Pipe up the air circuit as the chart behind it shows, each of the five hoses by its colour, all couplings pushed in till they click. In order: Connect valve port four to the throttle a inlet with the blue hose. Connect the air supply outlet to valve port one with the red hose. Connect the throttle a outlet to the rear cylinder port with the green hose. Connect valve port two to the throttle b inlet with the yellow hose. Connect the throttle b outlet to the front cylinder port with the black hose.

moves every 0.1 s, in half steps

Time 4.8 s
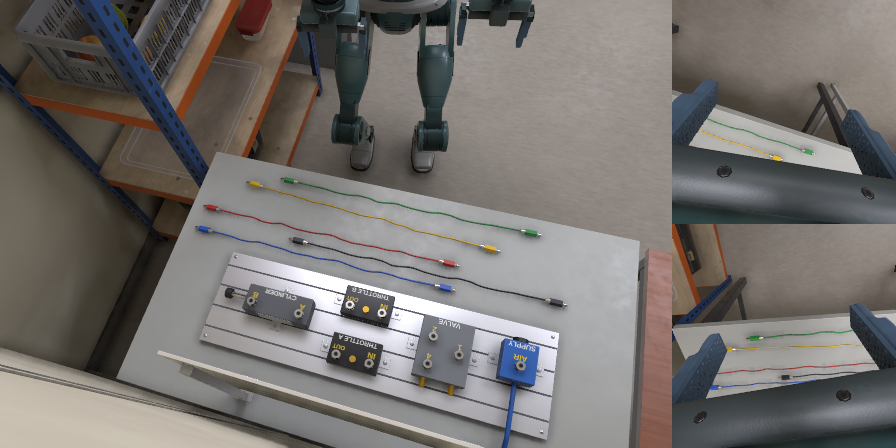C564 R478708451500600499599500488110e415666489 L561708452500600499599500488110e624656493

hold
B503501499
B510505497
B519511494
B529517491
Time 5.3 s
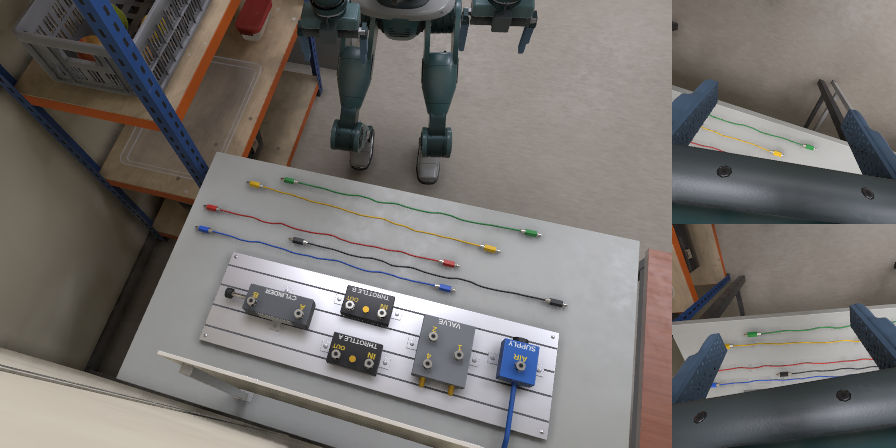C564 R479708446500600499599500487110e417666486 L562708446500600499599500487110e626655488

B538521488
B546525486
B552528485
B556530483
B558531482
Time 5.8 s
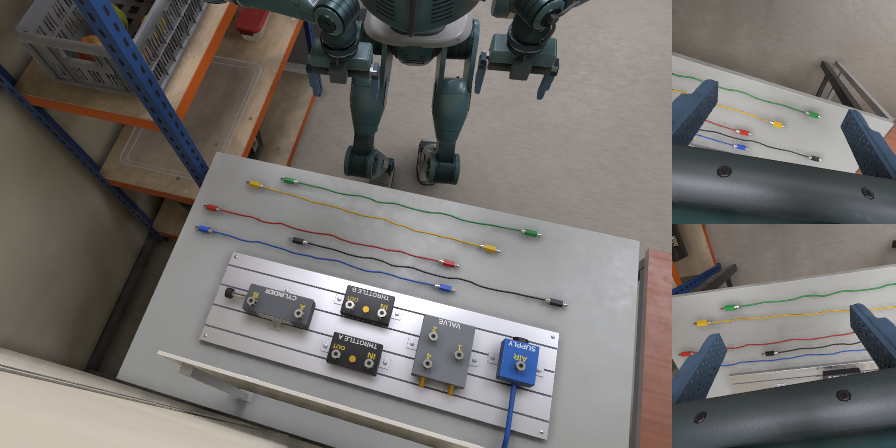C564 R485708420500600499598500481110e424666465 L567708416500600499598500481110e632655456

B559532482
B559532482
B557530482
B553528483
B547525485
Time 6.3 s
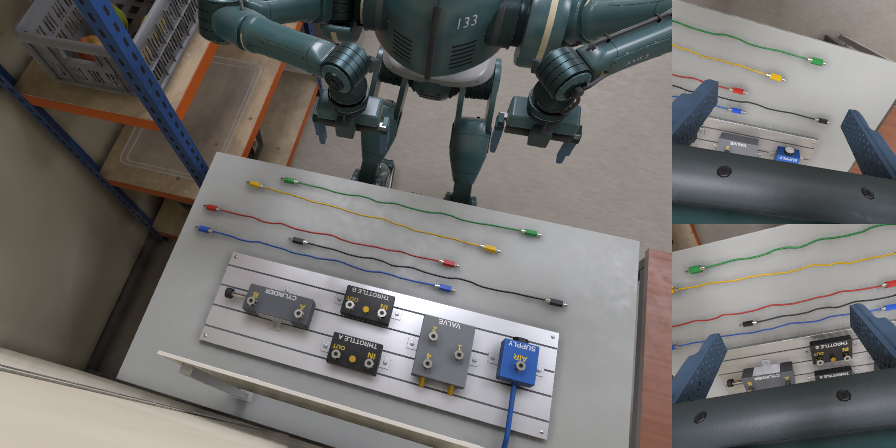C564 R488708390500600499597500475110e430666439 L570708380500600499597500475110e638656416

B540522488
B532518491
B523513493
B513507496
hold
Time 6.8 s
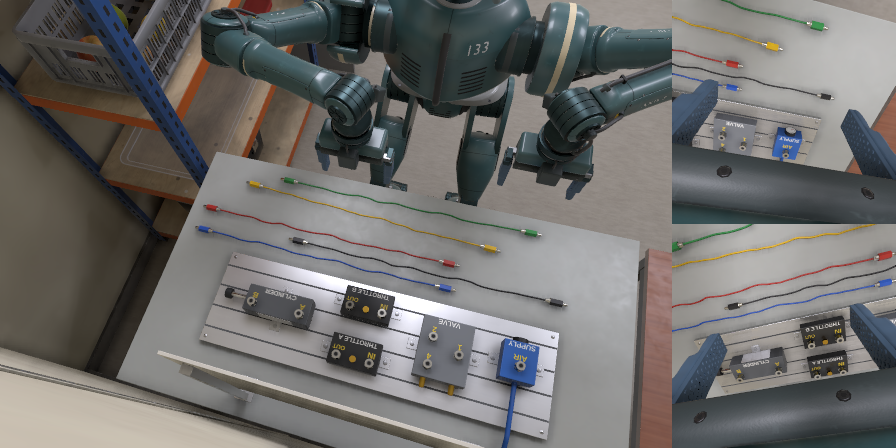C564 R489708377500600499596500472110e433666425 L571708365500600500596500472110e640656395

hold
hold
hold
hold
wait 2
E513509
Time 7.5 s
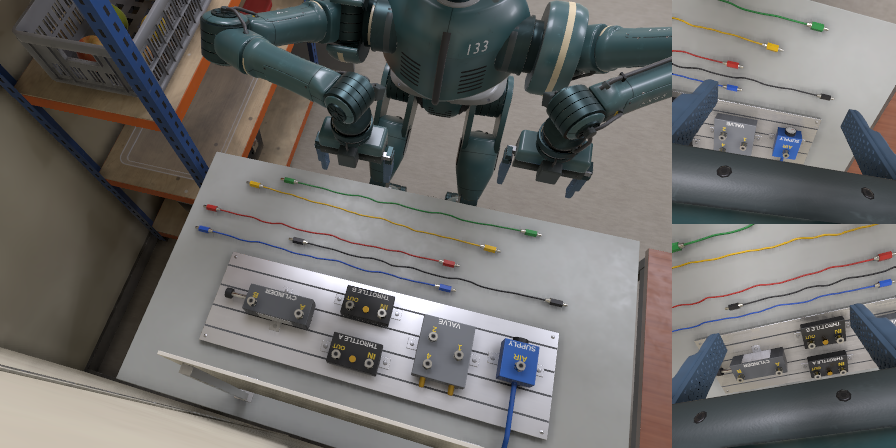C564 R489708377500600499596500472110e433666425 L570708366500600499596500472110e640656395

E534525
E554539
E557541
E540529
hold
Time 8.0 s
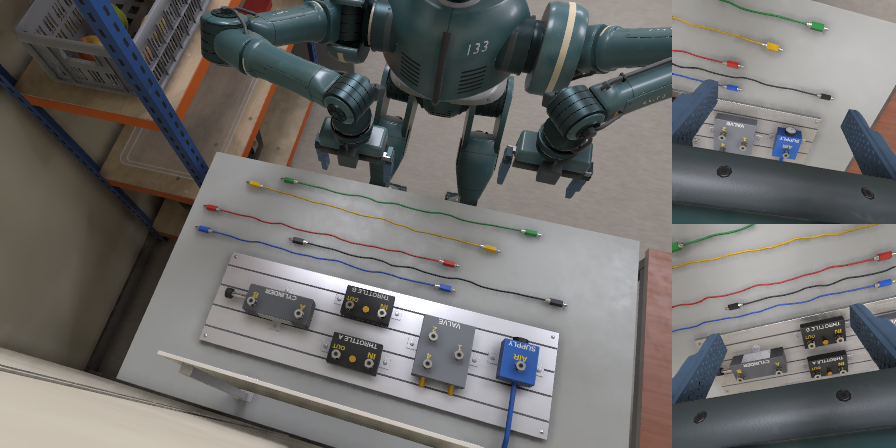C564 R489708377500600499596500472110e433666425 L570708365500600499596500472110e640656395

hold
hold
hold
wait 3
L501500498
L502500493498498501500
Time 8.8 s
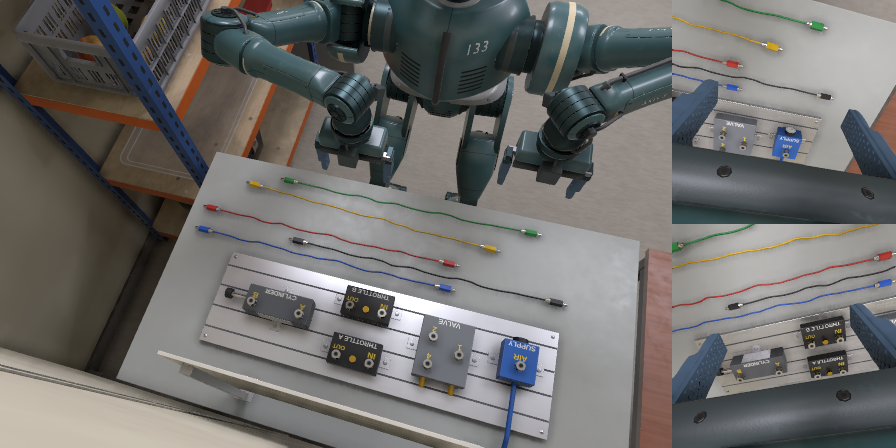C564 R489708377500600499596500472110e433666425 L571708365500600499596500472110e640656395

L505502488495496504500
L509502481492494507500e514504511
L512502476490492507500e515502514
L514502469490490507500e517504516
L518504463486488510500e522508519
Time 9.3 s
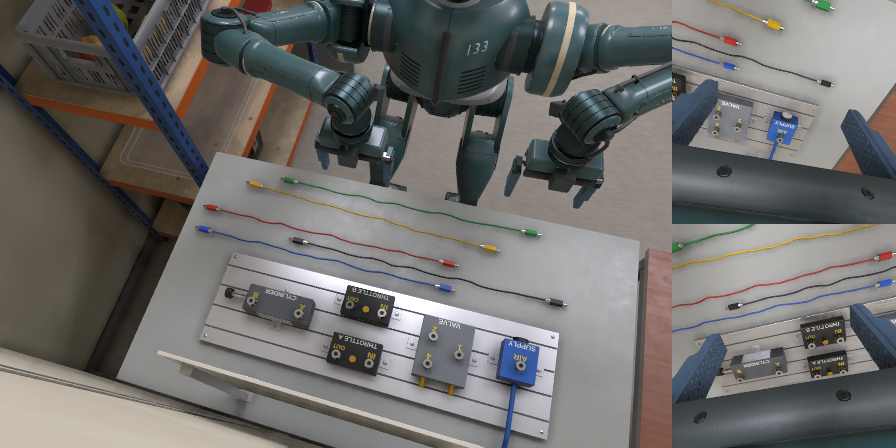C564 R489708377500600499596500472110e433666425 L574709359494599491598504479110e643657398

L523504458485488513500e527510521
L526502453481488514500e530512523
L530502447479486514500e530516525
L534502446477486515500e533522526
L538502443476486517500e533526528
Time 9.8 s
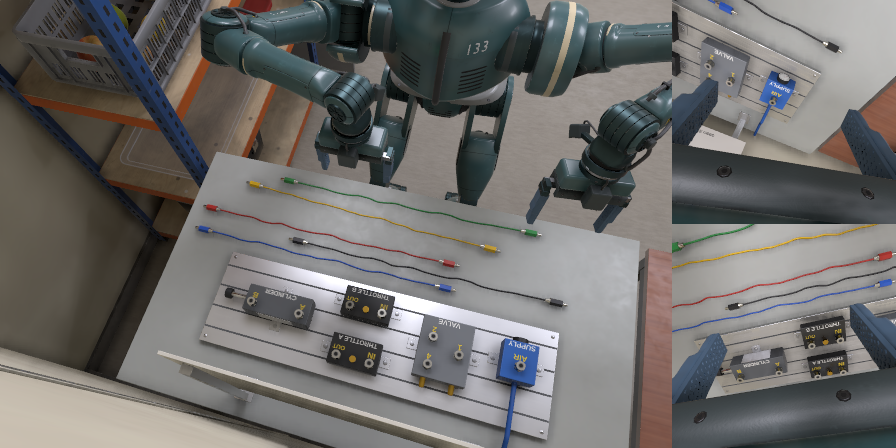C564 R489708377500600499596500472110e433666425 L582709345483594471598515489110e651661404

L540504443476486517500e535528527
L540504443474488518500e535532527
L540506443472488519500e535538527
L538508443471490521500e534546525
L534508446471492521500e532548524
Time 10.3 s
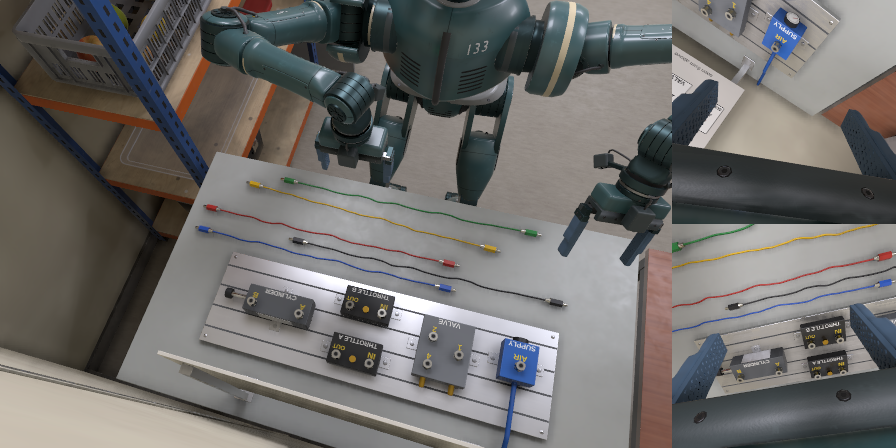C564 R489708377500600499596500472110e433666425 L592711330471580447595531494110e661670411

L529510450471496521500e531556520
L520512453469498522500e527560515
L507514458469500522500e521562508
L494516464469504522500e518566505
L480514468467510522500
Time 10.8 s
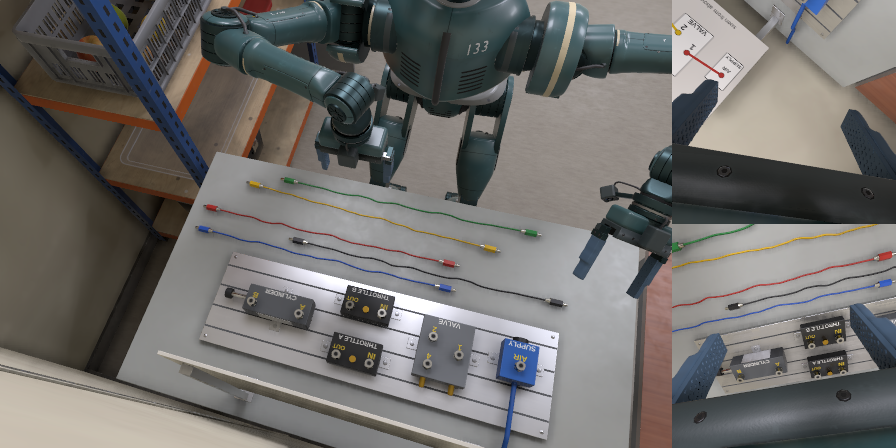C564 R489708377500600499596500472110e433666425 L595714318456555429587546482110e667687415

L464502471459518518500e508574491
L452484470444524508500e503574482
L445464474432528497500e495572476
L441452482426528488500e490564472
L438444489418528482500e485558469
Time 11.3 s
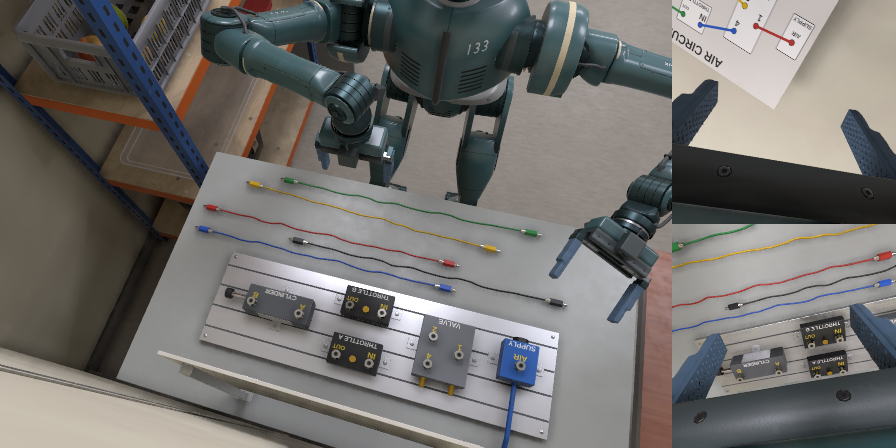C564 R489708377500600499596500472110e433666425 L581707312437511423577523440110e667706410

L430444502412530476500e479550462
L420452517410532470500
L406460536408534469500
L397474555408536469500
L392492571407540467500
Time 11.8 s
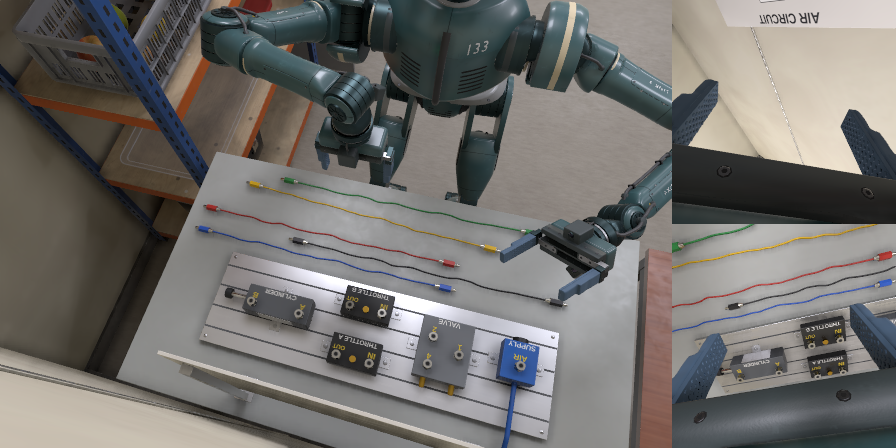C564 R489708377500600499596500472110e433666425 L557697321414478454550445433110e660716398

L390508586406542465500
L391528598406546465500
L400548606408550464500
L414568606408552462500e453488447
L431586599410554462500e454476449
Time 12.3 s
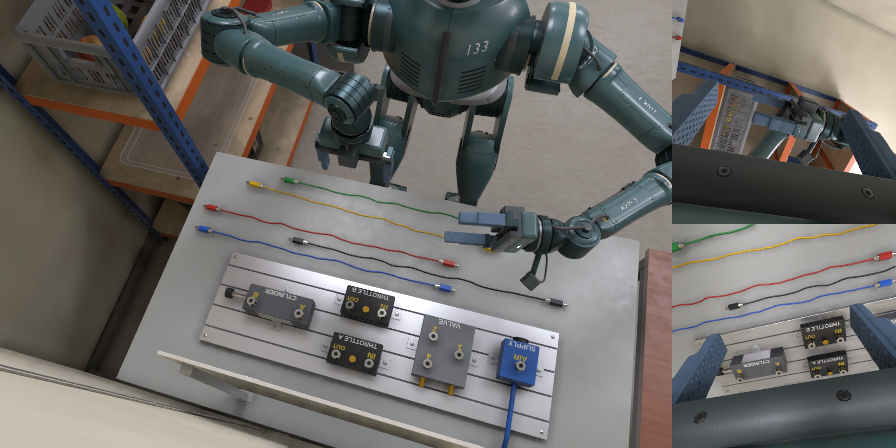C564 R489708377500600499596500472110e433666425 L531709348401496513503400494110e648718384

L451602589414558461500e450472450
L474614574417560458500e449470454
L497616553421560456500e450462458
L516616533424560455500e451456462
L536610510430560452500e451456466
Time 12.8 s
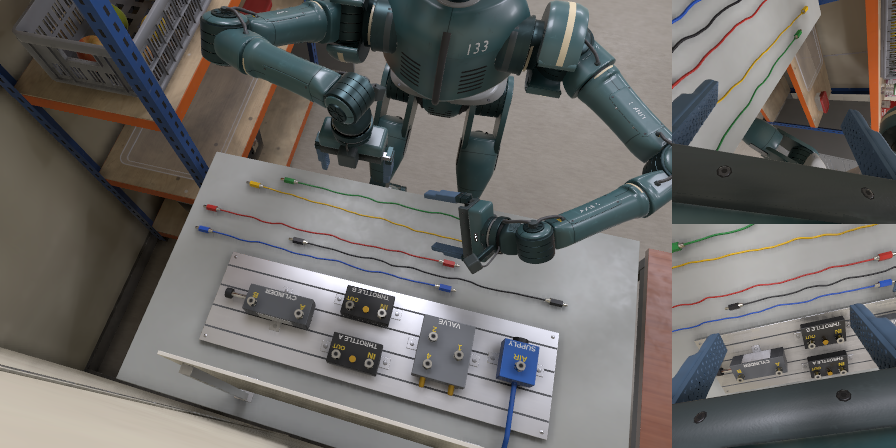C564 R489708377500600499596500472110e433666425 L528739363430555544485427567110e635709372

L553596489435558450500e454452472
L566582468439554449500e453446476
L573564450443550446500
L578542438449546446500
L580522431453542447500e461452488
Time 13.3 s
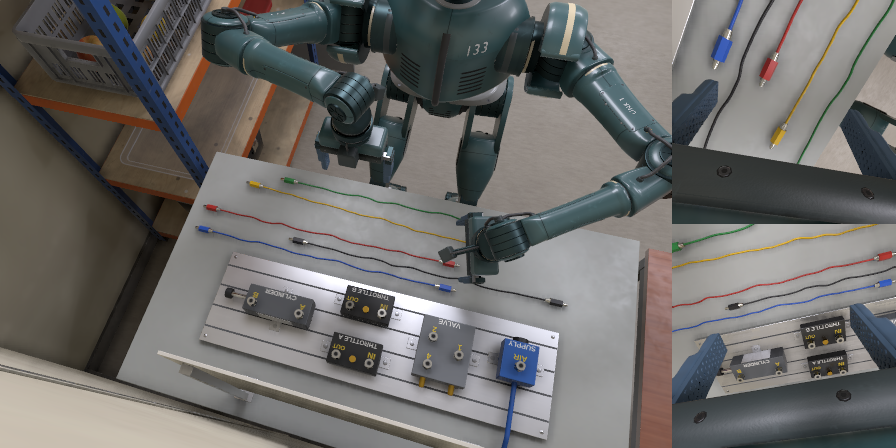C564 R489708377500600499596500472110e433667425 L547757351487596524503476597110e624697366

L583506428459538445500e462446492
L583490428463532444500e465450496
L581480435470526446500e470458498
L574474445475518451500e475462501
L564474456481512458500e478466502
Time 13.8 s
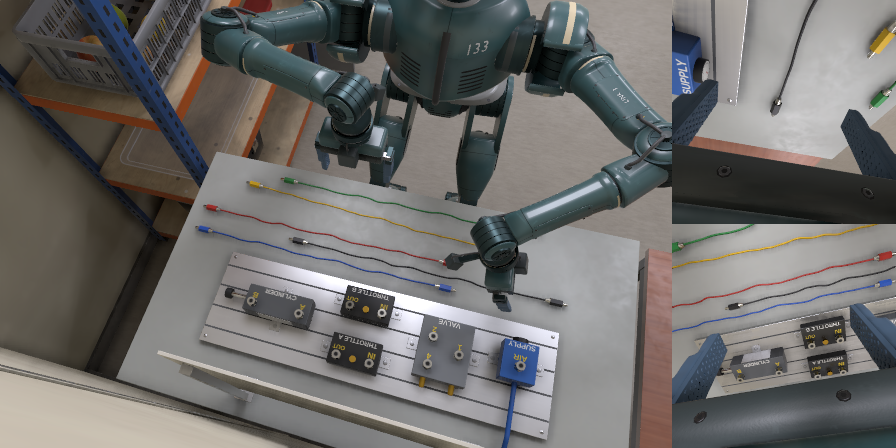C564 R489708377500600499596500472110e433666425 L568753334536593494522498598110e616684366

L554472465487510462500e482472503
L548472471489508468500e484476503
L539472478490506474500e488480503
L532476482491504478500e490484503
L525480484495502483500e490488501
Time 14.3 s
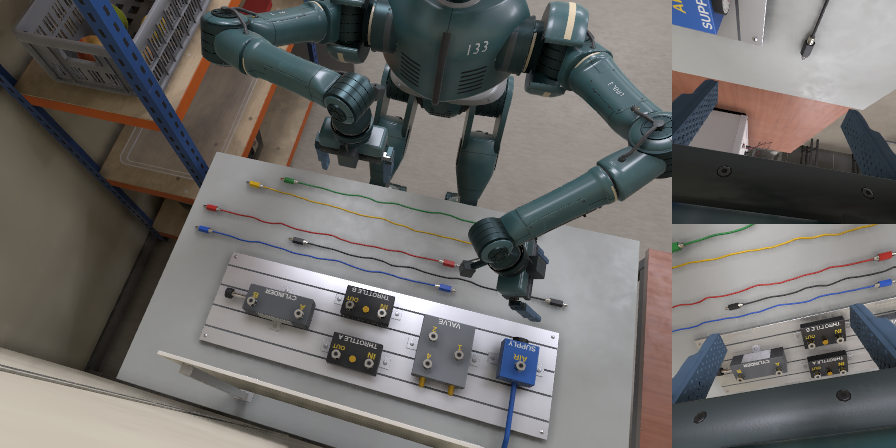C564 R489708377500600499596500472110e433666425 L579745328558580483527500596110e612678366

L516486489497502488500
L509492495498502492500
L504496499499500496500
hold
hold
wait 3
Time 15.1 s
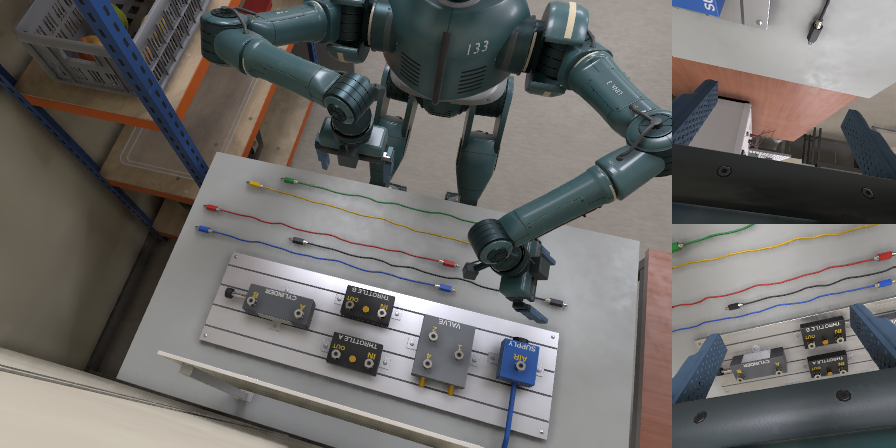C564 R489708377500600499596500472110e433666425 L581744326562577482528500596110e611677366

L501502502
hold
hold
hold
R484510501499508502460 L490502503500500500460
R465522500496516507460 L481506506500500500460
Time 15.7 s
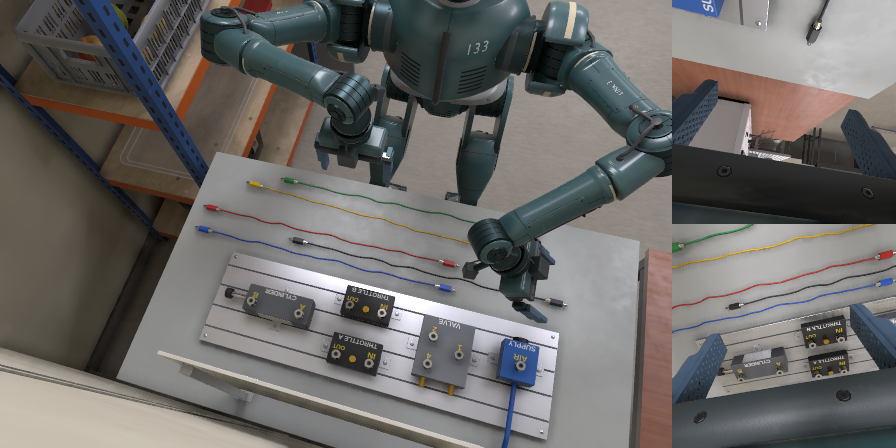C564 R488709377499600499595501470109e432667426 L581744327562577482528500596108e610677366

R448534499495522510460 L471508508500500500460
R439538499493528512460 L465510510500500500460
R434542501492532515460 L464510511500500500460
R429542500492532515460 L462510511500500500460
R429542500492532515460 L462510511500500500460
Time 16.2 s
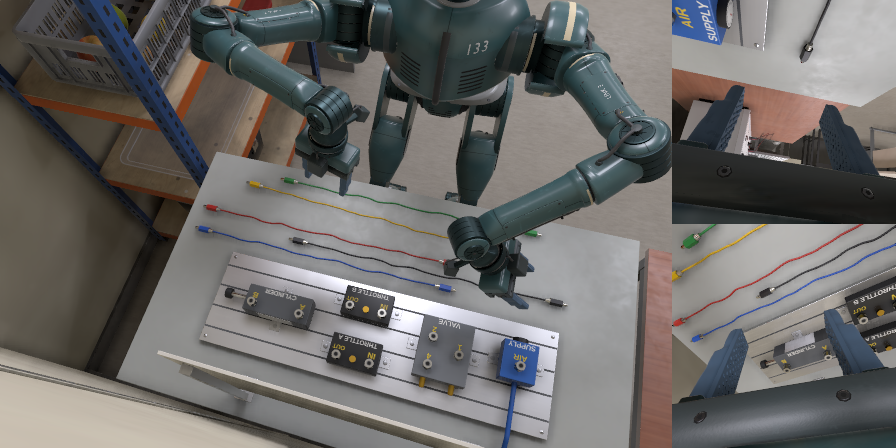C564 R472719377487599494584508446064e425671432 L572746329562577482527500596063e603679365

R429544500492532515466e480512525 L462512511500500500464
R432544501492530515500e482510524 L464512511
R432542501492532515500 L464510511
R430542502492532515500 L462510511
R430542502494532514500 L462512511
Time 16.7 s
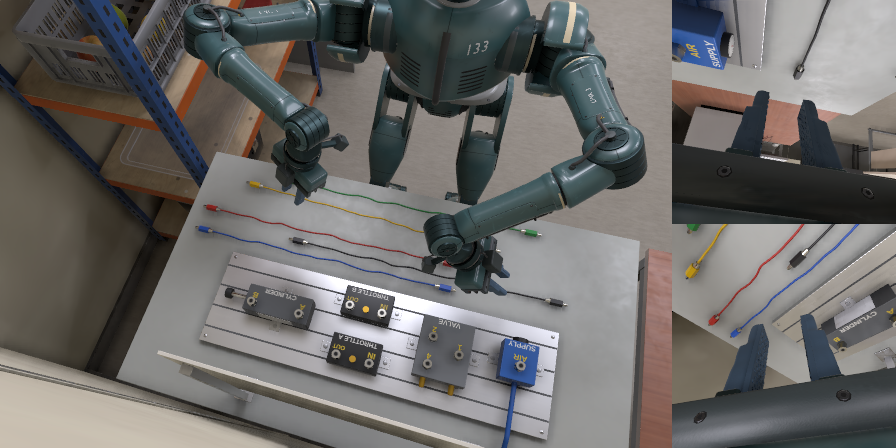C564 R453730377472596493563513423030e420675438 L561749332562576482527500596027e594681364

R430542502494532514500 L462512511
R430542502492532515500 L462510511
R432542501492532515500 L462512511
R432540501492532515500 L464512511
R432542503492530515500 L464510511
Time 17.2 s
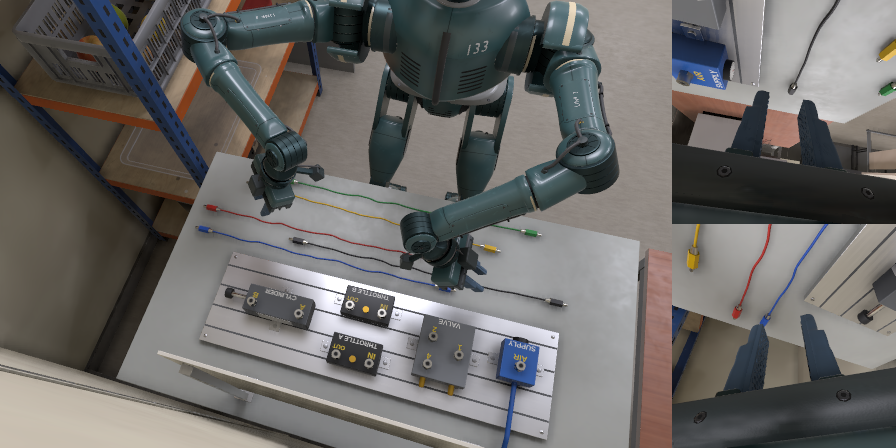C564 R434742378458591498535514407030e417681441 L551752335562576482527500596027e585684363

R430542504492530515500e495514504 L462510511
R430542504492532515500 L462514511
R432540503492532515500 L462518511
R432542503492532515500 L462520511
R432544503492532515500 L462522511
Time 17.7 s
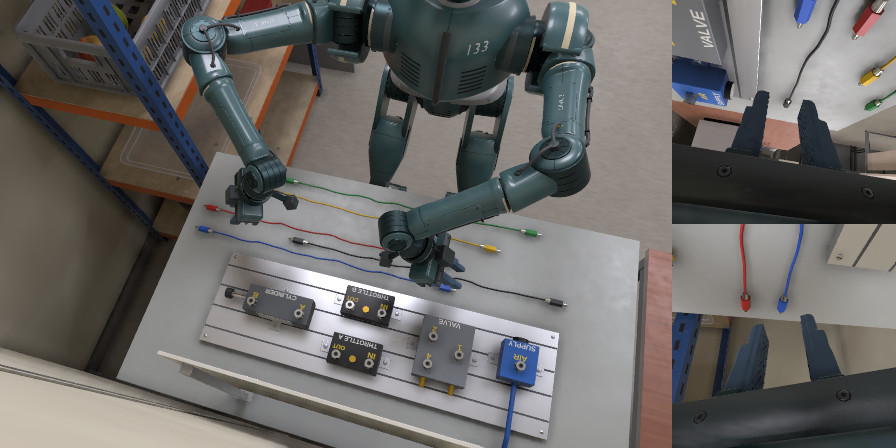C564 R416753379446584506505510401030e415686441 L541756338562576483527500596027e575689365

R434544503492530515500 L464526511
R437542504492530515500 L465530510
R445536504493526512500 L469530509
R453532503495522510500 L473528508
R463526502494516508500 L479522506
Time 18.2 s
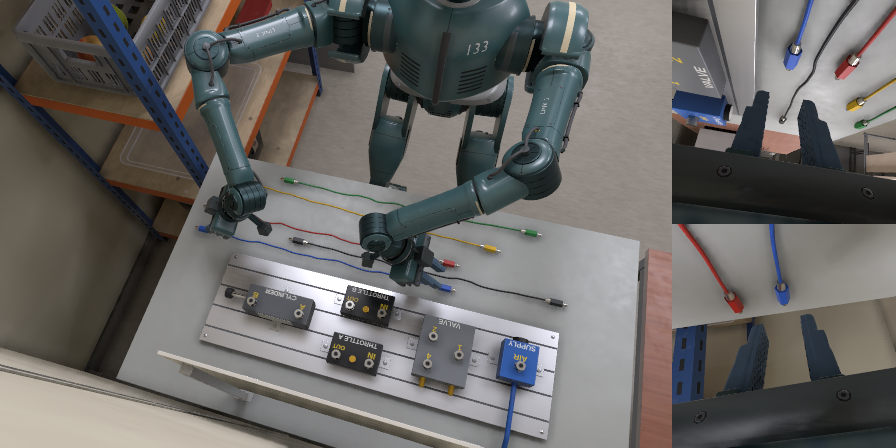C564 R400764380440578515478502402030e415692438 L532764341562576483527500596027e566695367

R473518502496512507500 L485518504
R487508500 L492510502
hold
R500500500500500500500 L500500500
hold
R498502501 L502500499
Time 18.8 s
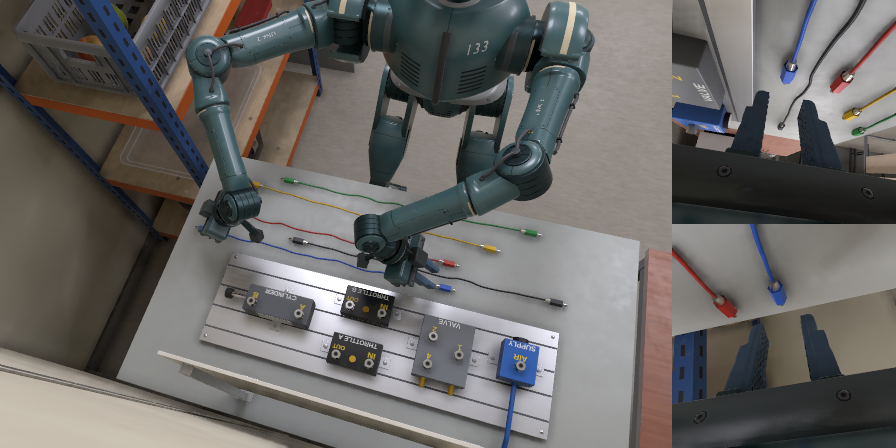C564 R396766380438576518472500404030e416693437 L530766341562576482527500596027e563697368

R493506504 L513508496
R486514508 L525516493
R480526510499500498500 L531528491501500502500
R479536508 L527536492
R485542506e497526503 L519542494
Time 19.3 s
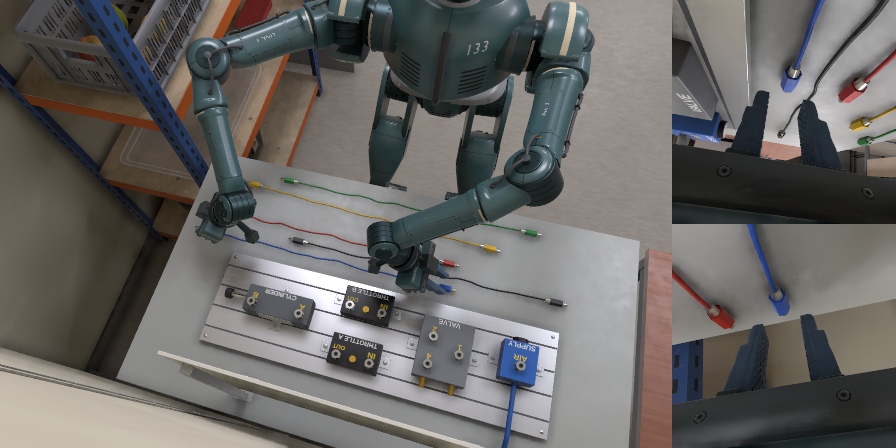C564 R392773382439577518472500404030e415696438 L536773340561577482527500596027e568699366

R492542502e498532501 L512542499
R496532501e499526498 L506534498
R500522500e501516496 L502522499
L500510500
R500504500
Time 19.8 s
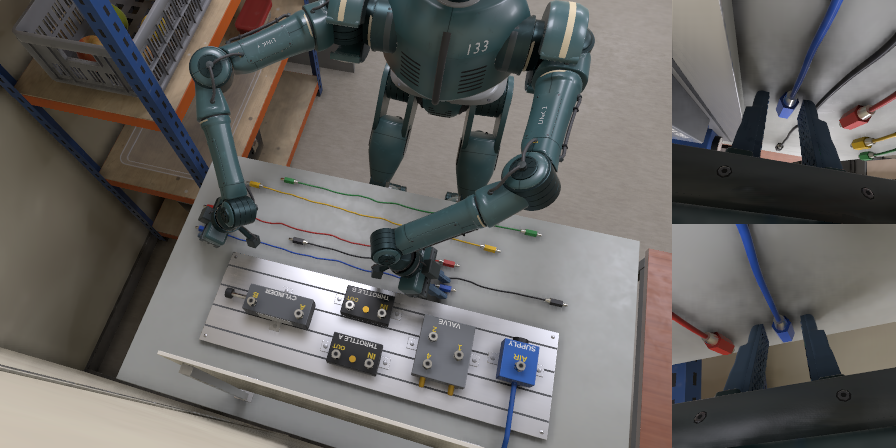C564 R391779382439577517472500404030e415701437 L537779339562577482527500596027e568703366

hold
R500502500500500500470 L498502501500500500473
hold
hold
hold
hold
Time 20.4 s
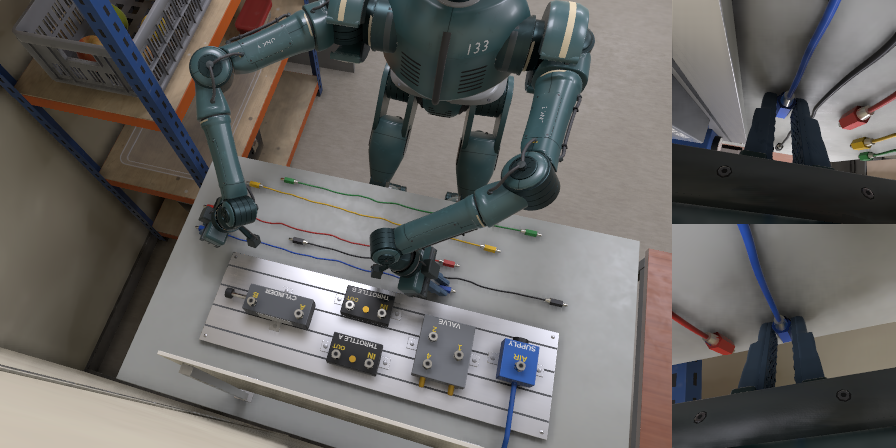C564 R391779382438577517472500404014e415701437 L537779339562577482527500596014e568703366

hold
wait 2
R499478498497502497500 L500478500499498504500
R503452497494504493500 L499452498498496509500
R510424493491506490500 L499424496498492513500
R517408487488510487500 L496408495497490518500e538432495
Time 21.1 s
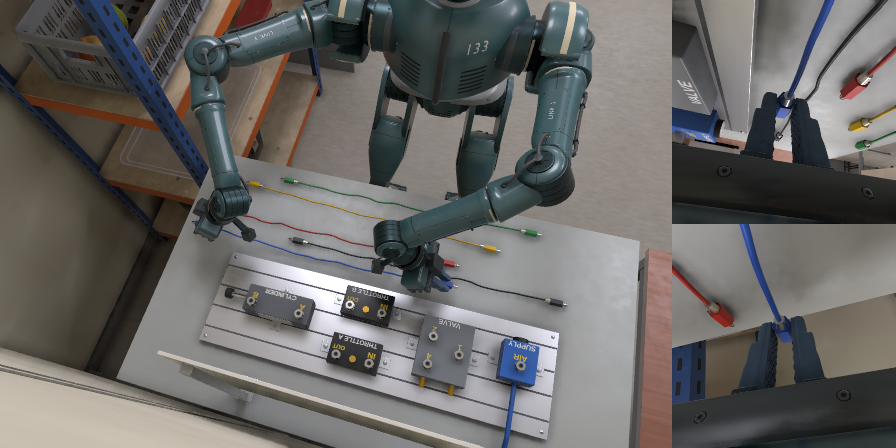C564 R393767381443581515469496405014e413698441 L537768339556581483524504597014e572697364

R523402479487510485500 L495400489495490520500
R530402473485510484500 L494400487496490522500
R538406466484512482500 L493406483496488522500
R545408460484512482500 L492408479495488524500
R553414453482512482500 L491414476495488524500
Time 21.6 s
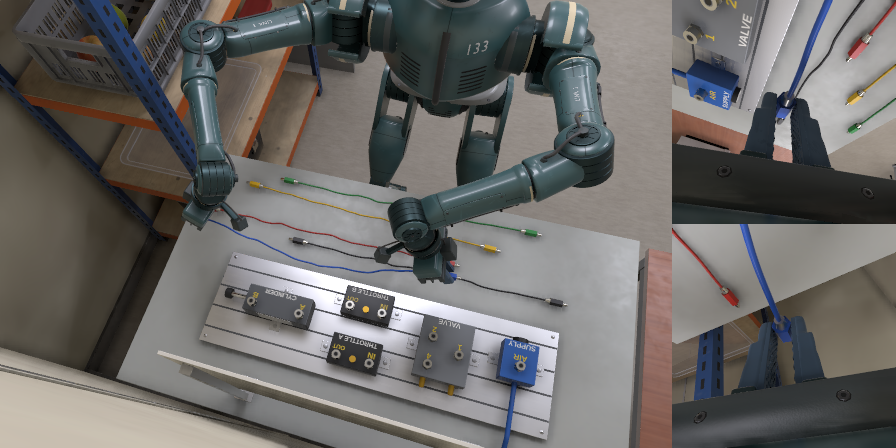C564 R403742372459591507458488410014e414689443 L535742335539591484512512599014e583681365

R560422449482514480500 L490420474495488526500
R568434441481514478500 L489432470496486528500
R573444435479514477500e525474464 L488444466494484531500
R578454431477516478500 L487456462492484531500
R581464428476516476500 L487464462493486533500
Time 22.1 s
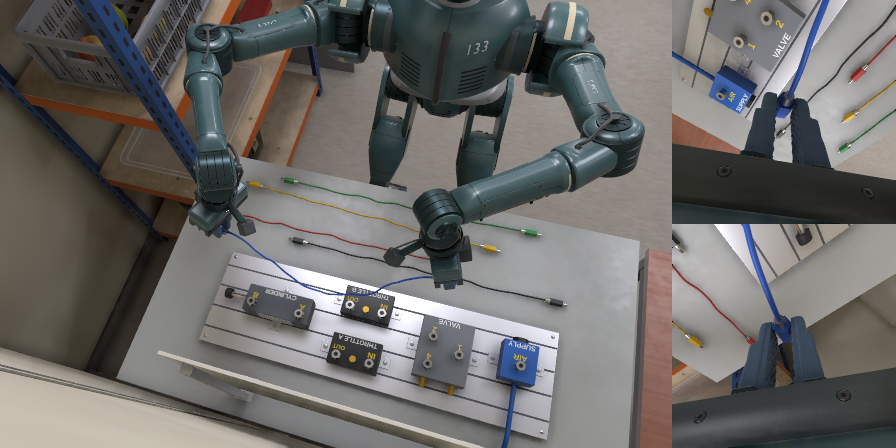C564 R422726356478597493443482420014e420683433 L532726326515597483494518598014e591675366

R581474428476516476500 L487472462493484533500
R581480428476516476500 L487480462493484533500
R583486426476516474500 L484484461493484533500
R583490426476516474500 L486488460493484533500
R583492426476516476500 L486492460494484535500
